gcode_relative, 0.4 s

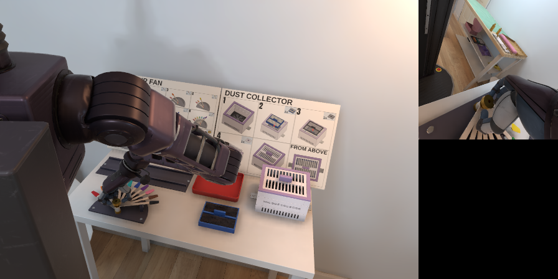R 330 -60 38, 1 -2 -100, -21 98 -2, 16, tips 14 19 90, 14 59 92, 5 36 62, -8 34 54, -19 33 48. Base. Camera -359 -264 722, 83 -8 -55, -7 -100 5

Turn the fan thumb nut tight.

G91 G1 X-1.4 Y2.2 Z0.3 A0.6 B0.2 C38.8 S16.4
M100 (little) 0.9 0.0 1.9
